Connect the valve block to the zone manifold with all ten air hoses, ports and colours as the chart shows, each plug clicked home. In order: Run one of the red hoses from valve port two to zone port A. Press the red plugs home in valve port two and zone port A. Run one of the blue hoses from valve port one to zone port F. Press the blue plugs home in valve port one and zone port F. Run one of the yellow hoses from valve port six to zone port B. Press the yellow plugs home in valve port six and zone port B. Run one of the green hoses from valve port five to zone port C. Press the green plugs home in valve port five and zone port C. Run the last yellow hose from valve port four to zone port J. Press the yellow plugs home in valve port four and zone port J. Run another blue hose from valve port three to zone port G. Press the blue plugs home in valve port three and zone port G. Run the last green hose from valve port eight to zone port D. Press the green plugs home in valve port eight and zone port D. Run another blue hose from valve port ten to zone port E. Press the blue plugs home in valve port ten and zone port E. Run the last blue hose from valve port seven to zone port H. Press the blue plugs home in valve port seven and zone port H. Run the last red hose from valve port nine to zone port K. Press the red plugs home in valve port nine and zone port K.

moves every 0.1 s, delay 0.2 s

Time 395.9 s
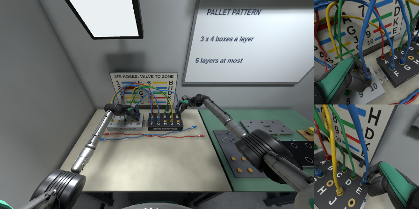C540 R539633388465593488478504597007t516535624i525558626m507556625r490543556l478542551e578574289 L469632372534594496491499400006t514465624i525443626m506444625r490457556l478458551e432595268 E500540

hold
hold
hold
hold
Rt503514496
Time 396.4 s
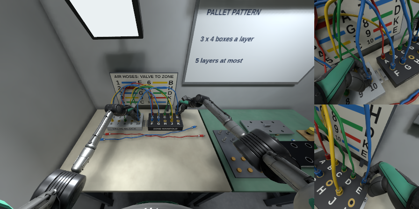C540 R540634387465593488478504597007t516536624i524558626m507556625r490543556l478542551e578574289 L469633372534594496491499400006t514464624i525443626m506444625r490457556l478458551e432595268 E500540

hold
hold
hold
hold
hold
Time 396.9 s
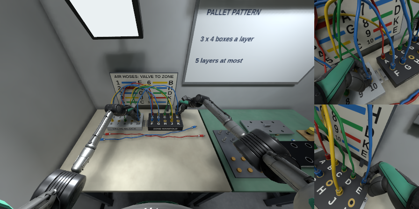C540 R540634387465593488478504597007t516535624i524558626m507556625r490543556l478542551e578574289 L469633372534594496491499400006t514464624i525443626m506444625r490457556l478458551e432595268 E500540

hold
hold
hold
Rt502514495
R500501501500500500500 L500501501500500500500
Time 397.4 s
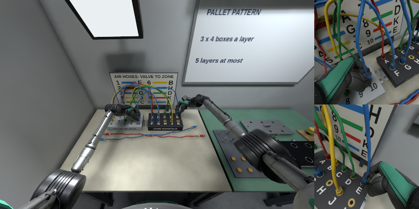C540 R540634387465593488478504597007t516535624i524558626m507556625r490543556l478542551e578574289 L469633372534594496491499400006t514464624i525443626m506444625r490457556l478458551e432595268 E500540

hold
R500501501 L500501501
hold
hold
R500500501 L500500501
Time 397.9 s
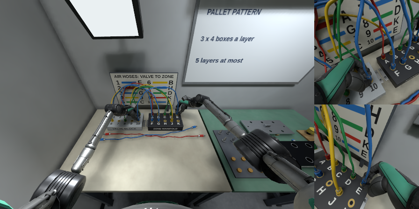C541 R540634387465593488478504597007t515535624i524558626m507556625r490543556l478542551e578574288 L469632372534594496491499400006t514465624i525443626m506444625r490457556l478458551e432595268 E500540

hold
Lt503483495i497511496
hold
Rt502510497i499491497m500498499 L500500500500500500500t503484495
Rt500502500i500498500m500499500 Lt502491496i498506497m500502498r500502502l501501502
Rt500499500i500501500m500501500 Lt502500499i499498499m500496500r500501504l501501503
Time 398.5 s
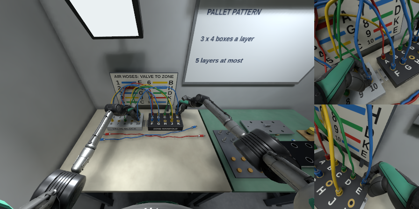C541 R540633387465593488478504597007t515535624i524558626m507556625r490543556l478542551e578574288 L469632372534594496491499400006t514464625i524442626m506444625r490457556l478458551e432595267 E500540

Rt500499500i499502500m500502500 Lt501505500i500494499m500492500r500502509l500501505
Rt500498500i499502500m500503500 Lt502506500i500494499m500492500r500502508l500501505
Rt500498500i499503500m500504500 Lt502506500i500495499m500495500r500501507l500501504
Rt500496499i500505499m500506500r500499502l500499501 Lt501503500i500498500r500500502l500501504
Rr500500504l501497503 Lt500500501l500500504
